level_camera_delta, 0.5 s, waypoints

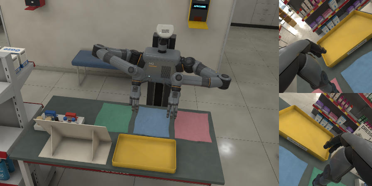R 23 996 1362, 0 100 0, -16 0 -99, 83, tips 16 -3 124, 28 97 126, 6 95 126, -13 42 94. L 248 1001 1325, -1 100 2, 17 -1 99, 96, tips 17 13 122, 29 -105 124, 6 -107 125, -18 -107 121. Base. Camera 1200, 2 55 84, 100 -4 0

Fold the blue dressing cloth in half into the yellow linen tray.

R500500500500500500513t500490498i501509498m500511500r494565526 Lt500500500i500499500m500500500r500500500 B500500500
